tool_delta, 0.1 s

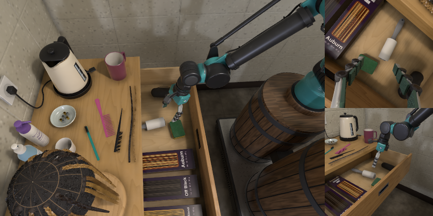R 46 846 459, -26 96 -13, -50 -2 86, 78. Camera 1021, 1 87 49, 100 -1 0

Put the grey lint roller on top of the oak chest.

R501519548499503512500
